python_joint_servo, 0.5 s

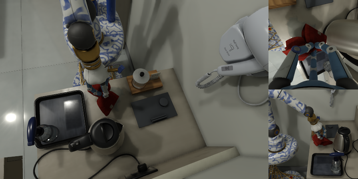R joints -58 -5 -59 131 6 31 35, 448 15 117, 36 12 -93, 73 -66 19, 5, tips 0 -6 147, 8 7 147, -12 8 146. Torso joints 473. Base. Camera 659 7 673, -33 23 -92, 26 96 14
arm.servo_j([-1.014, -0.088, -1.026, 2.282, 0.103, 0.543, 0.603])
arm.gripper.move(0.005)
arm.move_thumb(0.000, -0.006, 0.147)
arm.move_index(0.008, 0.007, 0.147)
arm.move_middle(-0.012, 0.008, 0.146)
torso.move(0.473)
base.move(0.000, 0.000, 0.000)

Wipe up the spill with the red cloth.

arm.servo_j([-1.021, -0.093, -1.028, 2.283, 0.114, 0.545, 0.577])
arm.gripper.move(0.037)
arm.move_thumb(0.000, 0.024, 0.125)
arm.move_index(-0.026, -0.016, 0.114)
arm.move_middle(0.021, -0.012, 0.117)
